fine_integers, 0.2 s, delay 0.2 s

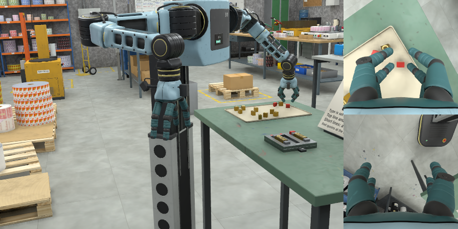R 150 -481 1071, 0 0 -100, 0 100 0, 112, tips 19 -66 131, 19 66 131, -19 66 131, -19 -66 131. L 236 689 916, -7 42 -91, 99 17 0, 29, tips 19 23 131, 19 -22 131, -19 -22 131, -19 22 131. Base. Camera 627 -1361 1369, -46 85 -25, 88 46 -4
15008,-48052,107115,0,-31406,13,11170,1858,-6592,13113,1857,6576,13119,-1857,6574,13120,-1857,-6577,13119,23648,68851,91597,-17899,-21304,-3982,2878,1854,2256,13110,1857,-2241,13102,-1857,-2207,13115,-1857,2198,13101,0,0,0

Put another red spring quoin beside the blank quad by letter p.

15048,-48038,107115,-3,-31405,15,11170,1858,-6583,13116,1857,6567,13123,-1857,6567,13122,-1857,-6567,13122,23694,68817,89340,-18020,-21233,-3882,2905,1854,2300,13102,1857,-2249,13097,-1857,-2182,13103,-1857,2230,13109,-7,-9,0
